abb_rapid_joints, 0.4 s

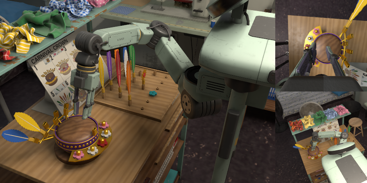R joints 47 105 -68 118 -63 84 164, 602 180 200, 2 30 -96, 100 5 4, 30. Torso joints 606. Base. Camera 54 896 874, 35 -76 -56, -91 -42 1
MoveAbsJ [46.5,105.3,-68.2,118.2,-63.3,84.0,164.1], vmax, fine, tool0;
g_MoveTo 30.0;
Set_torso [605.9];
Set_base [0.0,0.0,0.0];

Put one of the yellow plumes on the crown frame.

MoveAbsJ [57.4,95.3,-68.7,130.6,-65.2,75.4,165.9], vmax, fine, tool0;
Set_base [-0.1,-0.1,0.0];
